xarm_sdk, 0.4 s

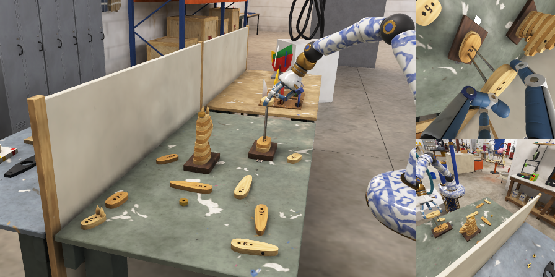R 578 -360 219, 53 2 -85, 85 2 53, 83, tips 0 28 100, 54 27 152, -54 26 152. Base. Camera 406 1185 627, 26 -90 -35, -96 -28 3
arm.set_servo_cartesian([577.7, -360.0, 219.4, 148.3, -0.4, 91.4])
arm.set_gripper_position(497)
arm.move_thumb(0.0, 27.9, 99.7)
arm.move_index(54.0, 27.2, 151.7)
arm.move_middle(-54.3, 26.2, 151.8)
base.move(0.0, 0.0, 0.0)

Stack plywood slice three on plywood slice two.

arm.set_servo_cartesian([578.0, -359.7, 211.3, 148.2, -0.4, 91.4])
arm.set_gripper_position(408)
arm.move_thumb(0.0, 27.3, 98.9)
arm.move_index(37.0, 23.7, 152.6)
arm.move_middle(-36.7, 22.8, 152.5)
base.move(0.2, -0.1, 0.0)
